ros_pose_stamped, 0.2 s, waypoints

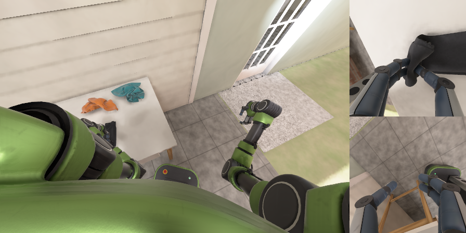R 561 -348 946, 0 0 -100, -99 -15 0, 45, tips 0 -32 145, 12 31 147, -12 31 147. L 208 523 857, -36 -8 -93, 92 16 -37, 8, tips 0 21 145, 12 -3 148, -12 -5 147. Base. Camera 96 15 1645, 47 11 -88, 22 -97 0
right_pose: {position: {x: 0.5608, y: -0.3483, z: 0.9464}, orientation: {x: 0.757, y: -0.653, z: 0.001, w: 0.001}}
right_gripper: {position: 0.0451}
right_thumb: {thumb_x: 0.0000, thumb_y: -0.0316, thumb_z: 0.1454}
right_index: {index_x: 0.0115, index_y: 0.0306, index_z: 0.1470}
right_middle: {middle_x: -0.0115, middle_y: 0.0305, middle_z: 0.1468}
left_pose: {position: {x: 0.2079, y: 0.5226, z: 0.8570}, orientation: {x: -0.630, y: -0.754, z: 0.147, w: 0.114}}
left_gripper: {position: 0.0076}
left_thumb: {thumb_x: 0.0000, thumb_y: 0.0207, thumb_z: 0.1448}
left_index: {index_x: 0.0115, index_y: -0.0034, index_z: 0.1476}
left_middle: {middle_x: -0.0115, middle_y: -0.0045, middle_z: 0.1466}
base: {forward: 0.0000, left: 0.0000, turn_left: 0.000}

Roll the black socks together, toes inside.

right_pose: {position: {x: 0.5608, y: -0.3483, z: 0.9463}, orientation: {x: 0.757, y: -0.653, z: 0.001, w: 0.001}}
right_thumb: {thumb_x: 0.0000, thumb_y: -0.0320, thumb_z: 0.1459}
right_index: {index_x: 0.0115, index_y: 0.0303, index_z: 0.1471}
right_middle: {middle_x: -0.0115, middle_y: 0.0305, middle_z: 0.1470}
left_pose: {position: {x: 0.2169, y: 0.5276, z: 0.8578}, orientation: {x: -0.582, y: -0.774, z: 0.202, w: 0.147}}
left_gripper: {position: 0.0004}
left_thumb: {thumb_x: 0.0000, thumb_y: 0.0105, thumb_z: 0.1421}
left_index: {index_x: 0.0115, index_y: 0.0072, index_z: 0.1427}
left_middle: {middle_x: -0.0115, middle_y: 0.0033, middle_z: 0.1431}
base: {forward: 0.0000, left: -0.0002, turn_left: 0.000}
